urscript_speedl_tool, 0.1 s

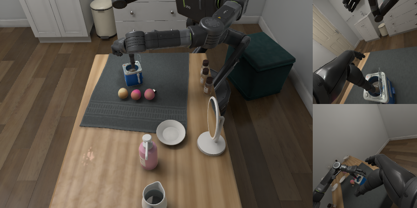R -166 432 1118, 44 36 -82, -88 0 -47, 96, tips 15 -12 123, 21 106 124, 4 106 125, -13 107 122, -28 104 102. L -148 633 884, -9 97 25, 58 25 -77, 96, tips 15 12 123, 24 -105 124, 6 -106 125, -10 -40 67, -22 -39 60. Camera 751, -1 73 68, 100 2 0

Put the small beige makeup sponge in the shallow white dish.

speedl(in_tool([0.000, 0.000, 0.000, 0.00, 0.00, 0.00]), a=5) # right
rq_move(0) # right
set_thumb([0.000, 0.000, 0.000]) # right
set_index([0.000, 0.000, 0.000]) # right
set_middle([0.000, 0.000, 0.000]) # right
set_ring([0.000, 0.000, 0.000]) # right
set_little([0.000, 0.000, 0.000]) # right
speedl(in_tool([-0.005, 0.020, 0.059, -0.09, -0.02, 0.00]), a=5) # left
rq_move(0) # left
set_thumb([0.000, 0.000, 0.000]) # left
set_index([0.000, 0.000, 0.000]) # left
set_middle([0.000, 0.000, 0.000]) # left
set_ring([0.000, 0.000, 0.000]) # left
set_little([0.000, 0.000, 0.000]) # left
